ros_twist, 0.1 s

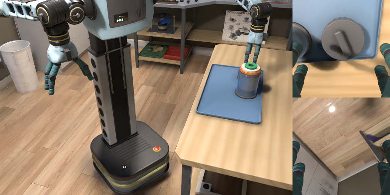R 408 -413 291, 0 0 -100, 0 100 0, 112, tips 19 -66 131, 19 66 131, -19 66 131, -19 -66 131. L 480 440 121, 0 -1 -100, -50 87 -1, 107, tips 19 62 131, 19 -62 131, -19 -61 131, -19 61 131. Base. Camera 1186 -647 752, -68 46 -57, 58 81 -4

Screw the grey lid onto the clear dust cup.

right_twist: {linear: {x: 0.000, y: 0.000, z: 0.000}, angular: {x: 0.00, y: 0.00, z: 0.00}}
right_gripper: {position: 0.112}
right_thumb: {thumb_x: 0.000, thumb_y: 0.000, thumb_z: 0.000}
right_index: {index_x: 0.000, index_y: 0.000, index_z: 0.000}
right_middle: {middle_x: 0.000, middle_y: 0.000, middle_z: 0.000}
right_ring: {ring_x: 0.000, ring_y: 0.000, ring_z: 0.000}
left_twist: {linear: {x: -0.001, y: 0.001, z: -0.062}, angular: {x: 0.00, y: 0.00, z: 0.00}}
left_gripper: {position: 0.108}
left_thumb: {thumb_x: 0.000, thumb_y: 0.000, thumb_z: 0.000}
left_index: {index_x: 0.000, index_y: 0.000, index_z: 0.000}
left_middle: {middle_x: 0.000, middle_y: 0.000, middle_z: 0.000}
left_ring: {ring_x: 0.000, ring_y: 0.000, ring_z: 0.000}
cmd_vel: {linear: {x: 0.000, y: 0.000}, angular: {z: 0.00}}
